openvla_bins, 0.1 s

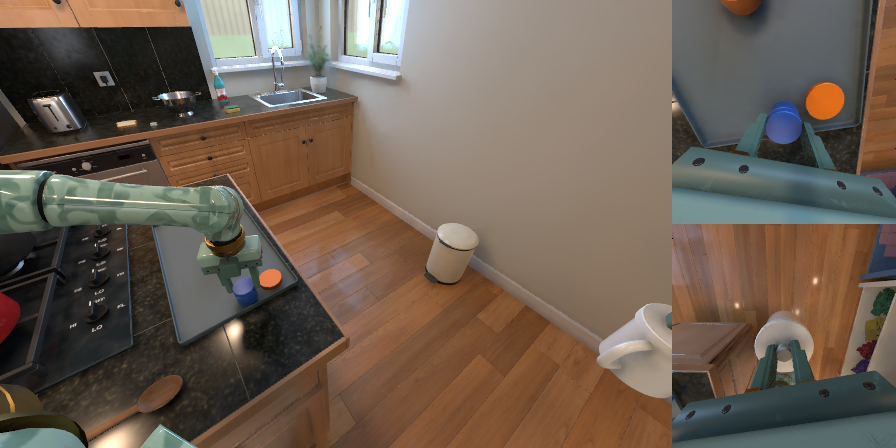R 400 114 272, 1 78 63, 75 41 -52, 20. L -208 135 557, 0 77 63, 98 -14 17, 47. Base. Head 21 39. Camera 508, 0 -78 -63

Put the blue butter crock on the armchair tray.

128 128 128 128 128 128 0 128 127 127 128 128 128 86 128 128 128 128 128
